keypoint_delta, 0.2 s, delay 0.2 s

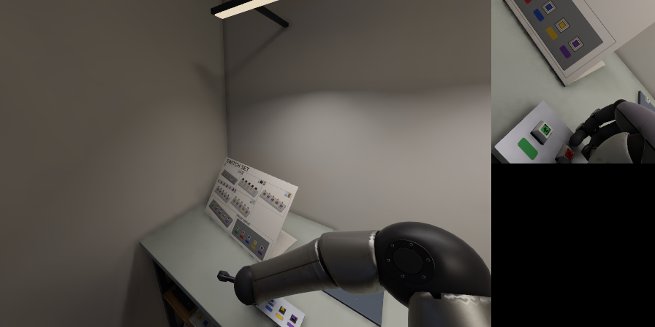R 51 548 348, -5 100 3, 61 0 79, 8, tips 14 25 91, 15 54 92, 6 37 62, -8 34 55. Base. Camera 562, 0 36 93, 100 0 0

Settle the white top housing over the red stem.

R500500500504500505497500495t500502500i500493500m500500500r500500500 B500500500
